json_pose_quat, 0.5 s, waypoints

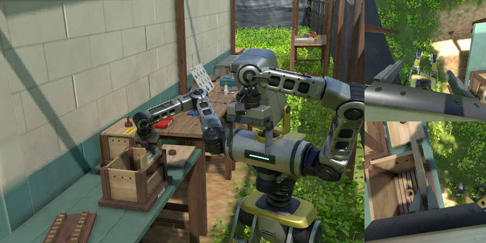R 8 -618 229, -41 -14 -90, -33 94 0, 12. L 334 72 510, 0 0 -100, 0 -100 0, 110. Base. Camera 1220 539 906, -75 -59 -30, -61 79 -5
{"right": {"position": [0.008, -0.618, 0.229], "rotation": [0.222, 0.165, -0.960, 0.037], "gripper": 0.012}, "left": {"position": [0.334, 0.072, 0.510], "rotation": [0.001, 1.000, 0.001, 0.000], "gripper": 0.110}, "base": [0.000, 0.000, 0.000]}

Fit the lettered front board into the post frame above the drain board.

{"right": {"position": [0.007, -0.619, 0.190], "gripper": 0.000}}
